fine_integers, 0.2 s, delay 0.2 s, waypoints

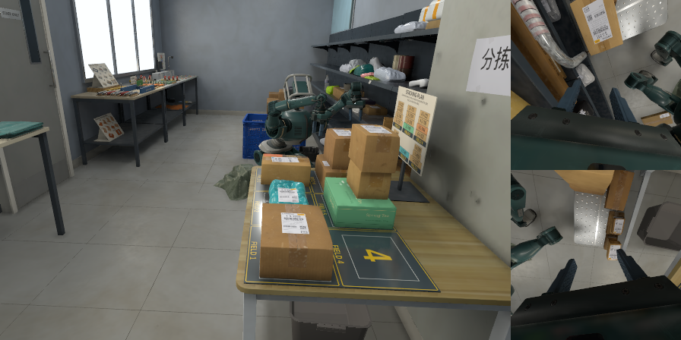R 482 -227 844, -1 -4 -100, 96 -29 0, 74. L 501 98 903, 6 8 -99, -95 -31 -9, 54. Base. Camera 1905 -1700 1307, -77 55 -34, 57 82 3
48245,-22727,84376,25024,18620,-515,7391,50094,9826,90303,-24620,17797,-30,5408,0,0,0

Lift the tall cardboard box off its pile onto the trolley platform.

48276,-22639,84395,25007,18665,-509,7391,50067,9835,90329,-24619,17796,-50,5408,705,841,-221
